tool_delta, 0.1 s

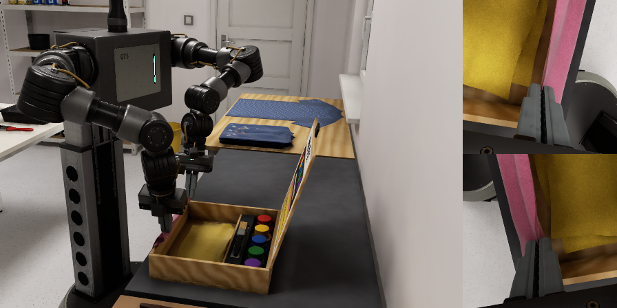R -155 573 1026, 2 96 28, 98 4 -19, 2. L -111 572 1228, -9 96 -25, -98 -4 20, 2. Base. Camera 693, 1 34 94, 100 -2 0

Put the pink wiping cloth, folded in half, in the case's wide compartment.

R495527516499499500498 L496473516500500500498 B500500500
